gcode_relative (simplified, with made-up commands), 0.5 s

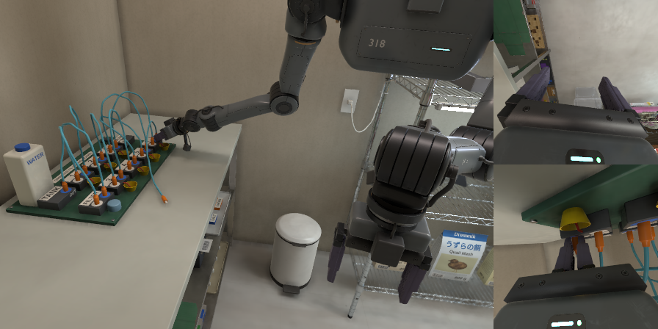R -103 -820 58, -11 -84 -53, 99 -14 0, 12. L 534 -30 225, 0 0 -100, 0 100 0, 94. Base. Camera 905 -124 590, -84 -25 -48, -32 95 6

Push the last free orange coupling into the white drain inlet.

T1 G91 G1 X0.8 Y1.8 Z2.1 A0.0 B0.0 C0.0 S26.9
